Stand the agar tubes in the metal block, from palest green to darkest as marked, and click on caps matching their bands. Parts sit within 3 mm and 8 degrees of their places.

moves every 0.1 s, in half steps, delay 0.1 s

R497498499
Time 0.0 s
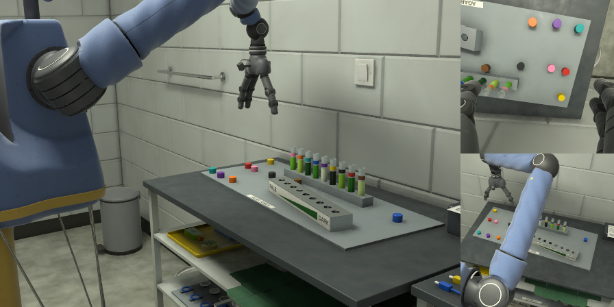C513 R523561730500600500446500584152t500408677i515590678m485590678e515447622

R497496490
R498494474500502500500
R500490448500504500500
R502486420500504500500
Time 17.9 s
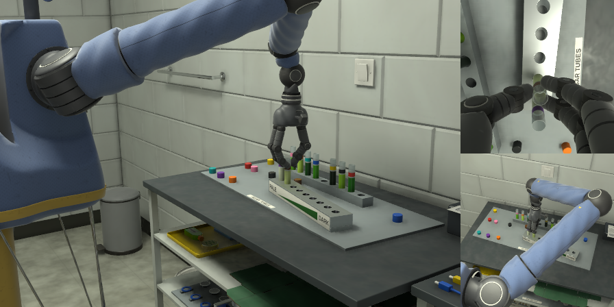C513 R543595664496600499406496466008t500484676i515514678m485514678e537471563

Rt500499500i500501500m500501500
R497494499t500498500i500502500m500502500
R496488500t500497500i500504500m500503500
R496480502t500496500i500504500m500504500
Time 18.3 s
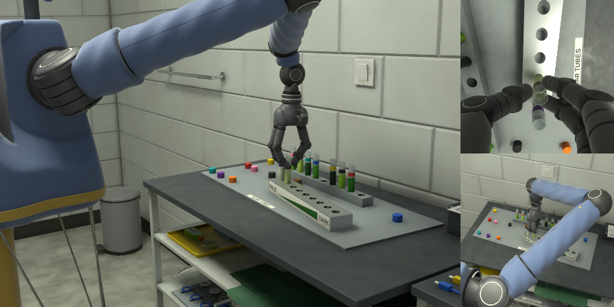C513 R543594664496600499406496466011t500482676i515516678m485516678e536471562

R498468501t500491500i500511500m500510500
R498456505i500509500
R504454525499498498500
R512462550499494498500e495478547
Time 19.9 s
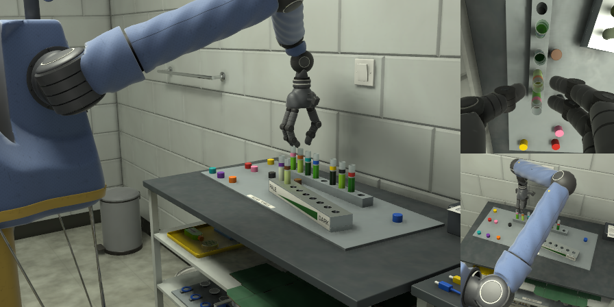C513 R558588711499600500411499454031t500473676i515526678m485526678e532469608

hold
hold
R498512501t500503500i500496500m500496500
R498526501t500504500i500495500m500495500
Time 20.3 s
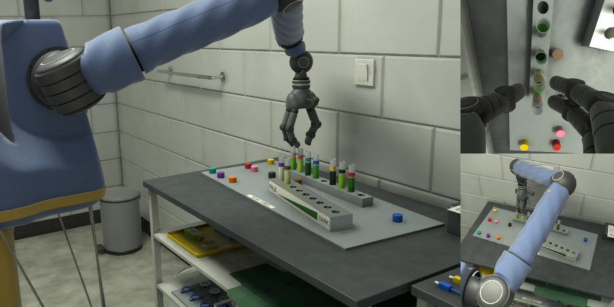C513 R558588711500600500411500454031t500473676i515526678m485526678e532469608

R498532501
R497530499t500504500i500495500m500495500
R496524500t500504500i500495500m500495500
R496514500i500495500e502510508
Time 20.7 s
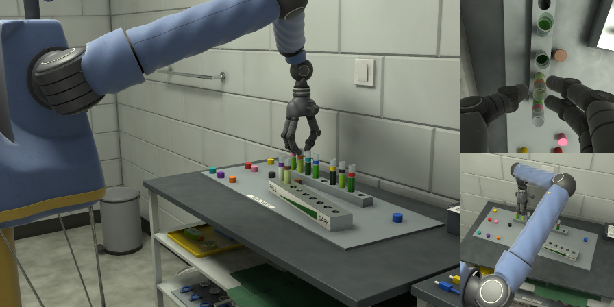C513 R558596711500600500411500454021t500477676i515520678m485521678e533474609

R496504502t500504500i500495500m500495500
R497500499i500495500m500495500
Rt500504500i500495500m500495500
R498496501t500504501i500495500m500495500
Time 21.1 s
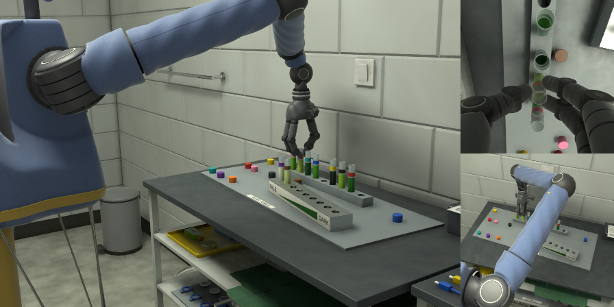C513 R558598711500600500411500454011t500481676i515515678m485515678e534474609

R496488502t500501500i500499500m500499500
R496478502t500504498i500497498m500497498
R497460499t500507496i500495497m500495497
R493446495t500508496i500494497m500494497
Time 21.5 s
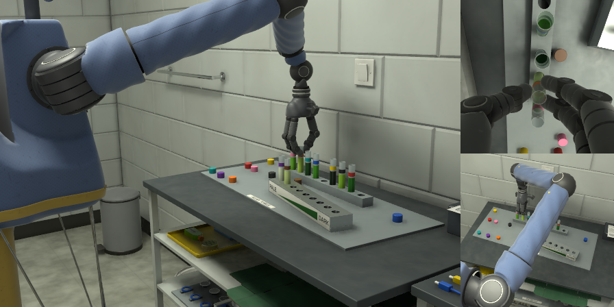C513 R558595711500600500411500454009t500482676i515514678m485514678e533473609

R478450475500502500500t500508497i500494498m500493498
R466462450498504501500i500494498
R470474423499506503500e506482429
R480478409499506503500
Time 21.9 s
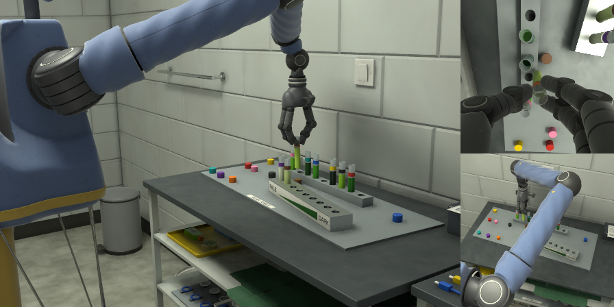C513 R553585703500600500410500456008t500483676i515513678m485514678e533467601

R492484401499504503500
R497490403497504504500
R502494402497506504500
R502494402497506504500e502504411
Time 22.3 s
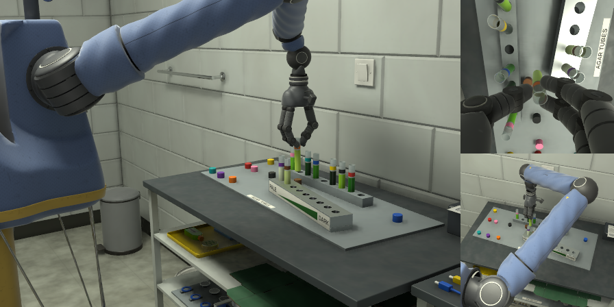C513 R552583682499600500409499459008t500483676i515513678m485513678e534465581

R499496402497506504500e497502411
R493498403
R482500417498504501500
R473502433498506501500
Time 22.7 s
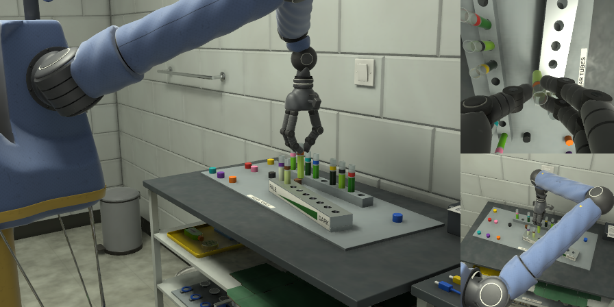C513 R552583660498600500407498462008t500483676i515513678m485513678e534465560

R471502456496506502500
R477500478
R486498494
hold
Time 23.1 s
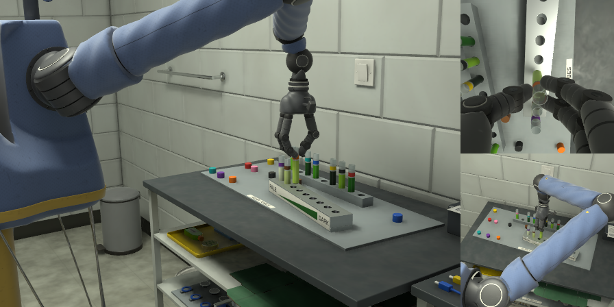C513 R547584652497600499406497466008t500483676i515513678m485513678e533467550

hold
hold
R495500507
R493504513
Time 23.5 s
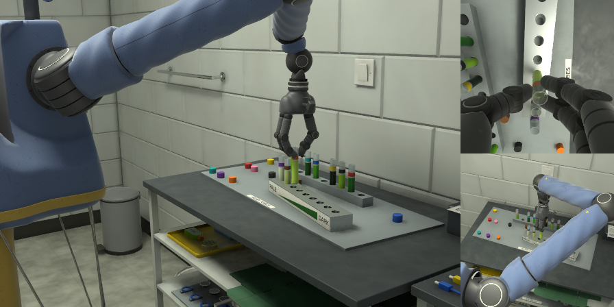C513 R547584652497600498406496466008t500483676i515513678m485513678e533467550

R493508513e505504513
R494510510e505506506
R496512505e505510502
R496516500e506514499
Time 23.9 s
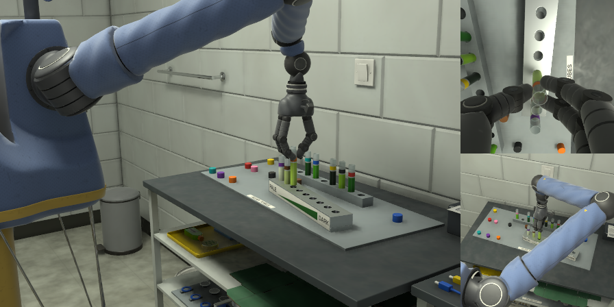C513 R546586654497600498406496466008t500483676i515513678m485513678e534467552

R496524500e507518501
R498530501e509520504
R498528501e508520503
R498522501e507516501
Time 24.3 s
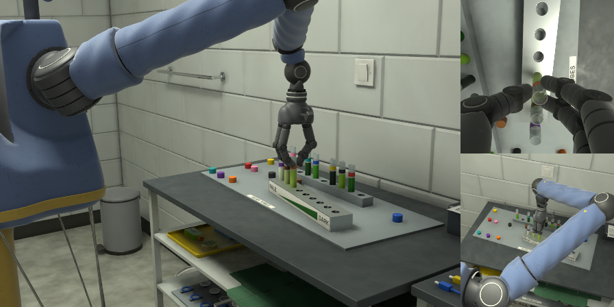C513 R546592654496600498406496466008t500483676i515513678m485513678e535470553

R496510500
hold
hold
hold
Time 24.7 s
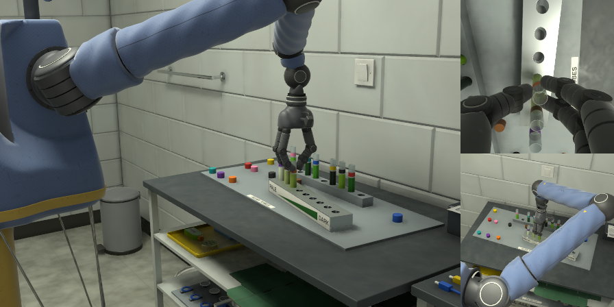C513 R546595654497600498406496466007t500483676i515513678m485513678e535471554

Rt500505498i500496499m500495498
R498496501t500502499i500499499m500498499
Rt500499500i500501500m500501500
R496494502t500498500i500502500m500502500
R496488500t500497500i500503500m500503500
R497480499t500496500i500504500m500504500
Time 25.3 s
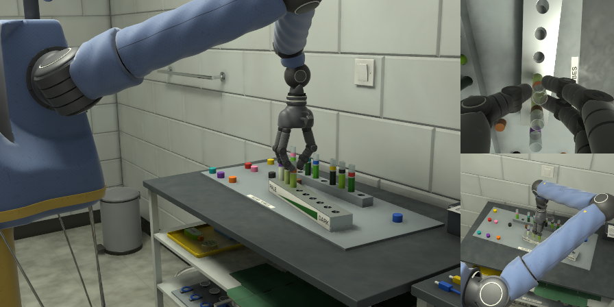C513 R546594654497600498406496466011t500481676i515515678m485515678e535471554

R498466501t500490500i500511500m500511500
R501456502t500493500
R521456505500498500500
R547462509502494499500t500499501e494482510
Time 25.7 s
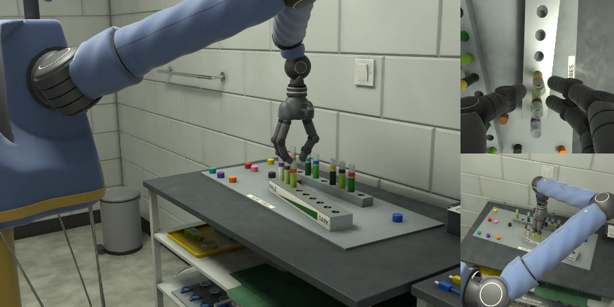C513 R547587654497600498406496465029t500473676i515525678m485525678e534468553

R573476514501492497500e499490521
R587490516501492497500e506504533
R595502519501492497500e510512537
R592510518500492496500e512516541
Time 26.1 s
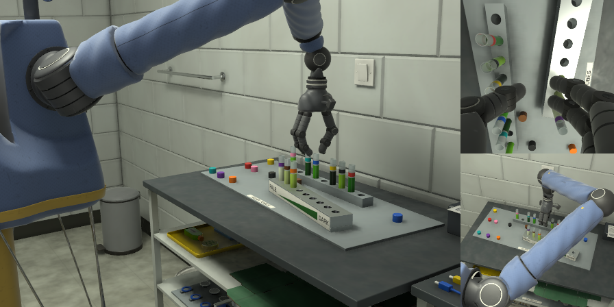C513 R564583657497600499408497460032t500472677i515526678m485527678e534466557

R580516515500492496500e511516539
R565518512502494495500e510518533
R545514509502494495500
R527510504
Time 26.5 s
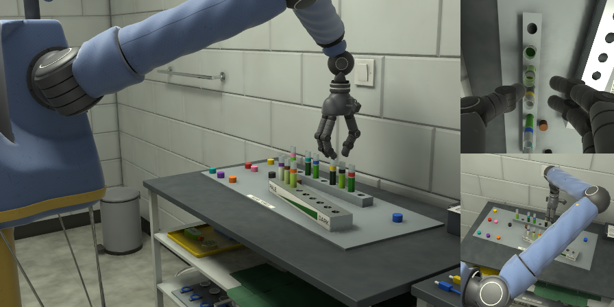C513 R581587661499600500411499455032t500472677i515526678m485527678e536469565

R510504502501498497500
hold
hold
R499512503t500505500i500496500m500495500
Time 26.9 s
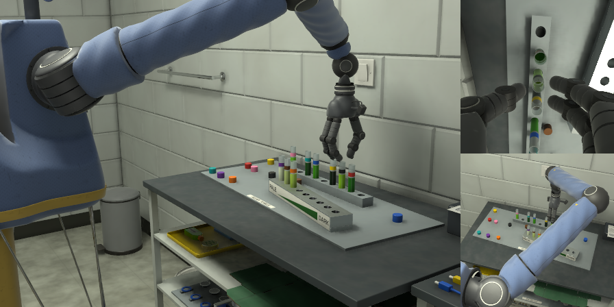C513 R584588661500600500411500454032t500472677i515526678m485527678e536470567

R499526503t500506500i500495500
R498532501t500506500m500495500
R498528501t500506500i500495500m500495500
R498522501t500506500i500495500m500495500
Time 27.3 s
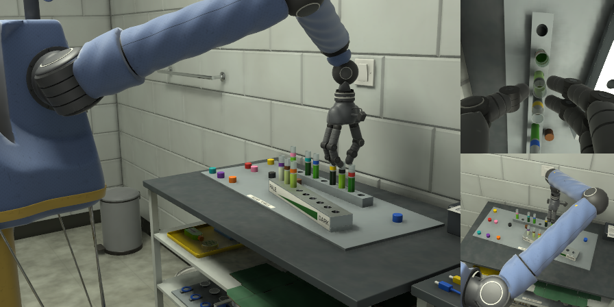C513 R584594661500600500411500454021t500478677i515522678m485522678e537473567

R496514500t500506500i500495500m500495500
R496504500t500506500i500495500m500495500
R498500501t500506500i500495500m500495500
R498498501t500502499i500499499m500498499
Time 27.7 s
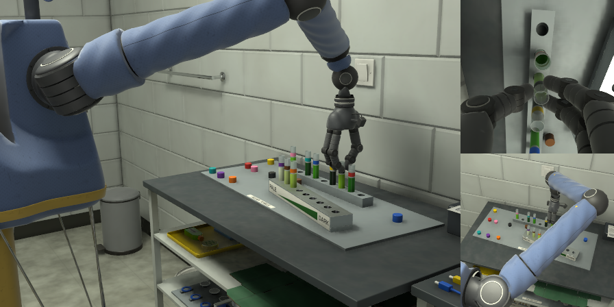C513 R584597661500600500411500454010t500485677i515517678m485517679e538475567

Rt500505497i500497498m500496498
R497490499t500508495i500495497m500494497
R497478499t500509496i500493498
R496456502m500494498e493480504
